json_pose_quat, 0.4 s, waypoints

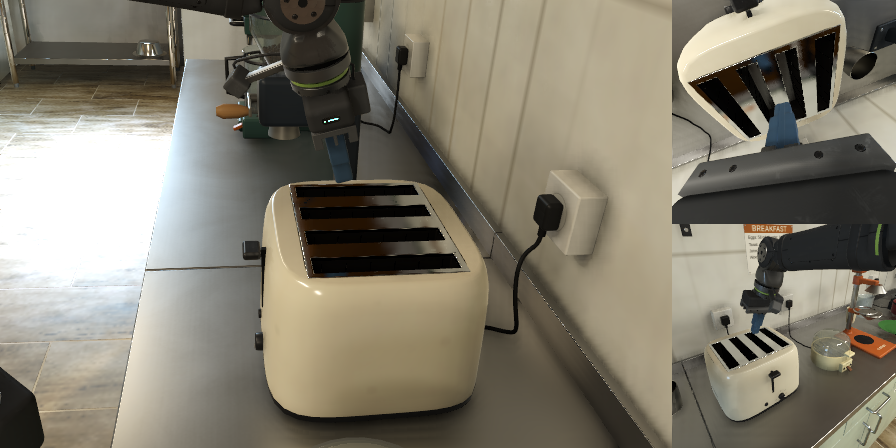R 343 394 1147, 5 33 -94, -70 69 20, 0. Camera 739 -183 1455, -50 72 -48, 80 59 5
{"arm": {"position": [0.343, 0.394, 1.147], "rotation": [0.087, -0.367, 0.915, 0.145], "gripper": 0.000}}

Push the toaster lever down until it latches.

{"arm": {"position": [0.271, 0.328, 1.107], "rotation": [0.087, -0.381, 0.919, 0.038]}}
